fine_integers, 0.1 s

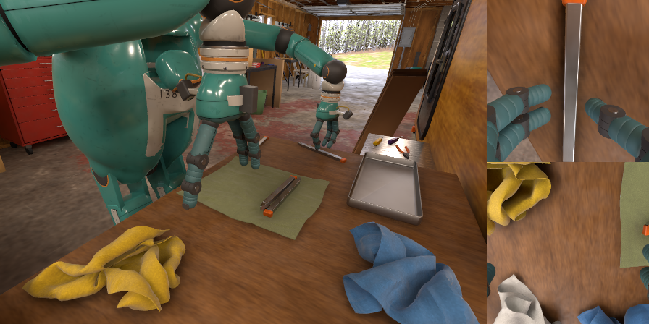R 453 -229 959, 0 0 -100, 0 100 0, 126, tips 0 -75 146, 12 74 147, -12 74 147. L 448 352 835, 0 -1 -100, -37 -93 1, 30, tips 0 24 145, 12 -23 147, -12 -23 147. Base. Camera 655 -511 1138, -47 78 -41, 85 53 3
45283,-22936,95933,12,31412,30,12610,0,-7488,14559,1151,7363,14674,-1152,7363,14674,44754,35186,83452,30793,-5910,74,2963,0,2396,14527,1152,-2267,14675,-1151,-2287,14666,0,0,0

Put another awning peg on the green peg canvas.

45279,-22937,95941,12,31411,31,12610,0,-7487,14559,1152,7360,14675,-1151,7360,14675,44750,35195,82952,30804,-5905,96,2964,0,2367,14523,1151,-2260,14669,-1151,-2255,14657,4,0,0
